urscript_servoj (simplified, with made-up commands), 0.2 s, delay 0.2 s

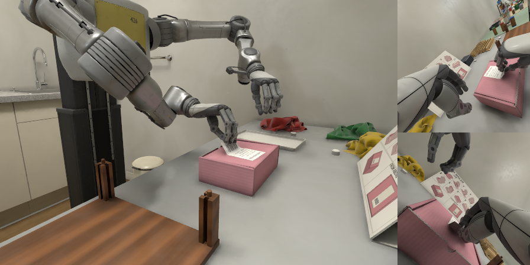R joints 64 24 -109 115 -9 -113 113, 548 -12 858, 57 -20 -79, 82 5 58, 0, tips 18 45 133, 24 59 135, 6 55 135, -11 52 131. L joints 81 71 -112 119 -7 -18 99, 596 157 929, 18 -17 -97, -71 66 -25, 29, tips 15 -28 134, 24 -73 135, 6 -73 135, -11 -75 132. Torso joints 721. Base. Camera 798 -604 1037, -50 83 -24, 86 51 1
right: servoj([1.1232, 0.4183, -1.9047, 2.0116, -0.1623, -1.9784, 1.9700])
right: rq_move(255)
right: set_thumb([0.018, 0.045, 0.133])
right: set_index([0.024, 0.059, 0.135])
right: set_middle([0.006, 0.055, 0.135])
right: set_ring([-0.011, 0.052, 0.131])
left: servoj([1.4135, 1.2367, -1.9634, 2.0698, -0.1308, -0.3211, 1.7351])
left: rq_move(184)
left: set_thumb([0.015, -0.028, 0.134])
left: set_index([0.024, -0.073, 0.135])
left: set_middle([0.006, -0.073, 0.135])
left: set_ring([-0.011, -0.075, 0.132])
set_torso([0.721])
set_base([0.000, 0.000, 0.0000])

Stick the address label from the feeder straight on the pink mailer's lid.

right: servoj([1.1418, 0.4635, -1.9409, 2.0477, -0.1995, -1.9070, 1.9540])
right: set_thumb([0.018, 0.055, 0.130])
right: set_index([0.023, 0.052, 0.132])
right: set_middle([0.006, 0.053, 0.134])
left: set_thumb([0.014, -0.028, 0.134])
left: set_index([0.024, -0.074, 0.135])
set_base([0.000, 0.000, 0.0001])
